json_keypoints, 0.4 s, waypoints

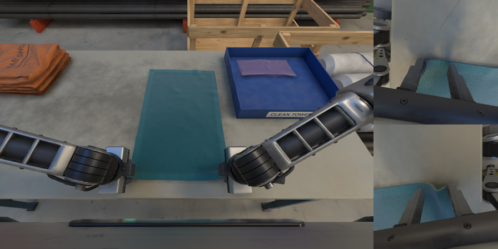R 251 -127 847, 23 0 -97, -97 0 -23, 42. L 250 181 847, 22 0 -98, 98 1 22, 42. Base. Head 0 57. Camera 110 0 1339, 54 0 -84, 0 -100 0
{"right": {"points": [223.7, -127.4, 964.4, 281.0, -127.2, 854.5, 220.5, -127.4, 840.5]}, "left": {"points": [224.0, 180.8, 964.1, 280.2, 181.4, 853.6, 219.9, 180.9, 840.2]}, "base": [0.0, 0.0, 0.000], "head": [-0.001, 0.999]}

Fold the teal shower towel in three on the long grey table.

{"right": {"points": [241.2, -127.6, 1006.4, 262.6, -127.3, 884.4, 200.8, -127.7, 889.2]}, "left": {"points": [241.1, 181.6, 1006.1, 262.0, 181.3, 883.9, 200.4, 180.9, 889.0]}, "head": [0.000, 0.999]}
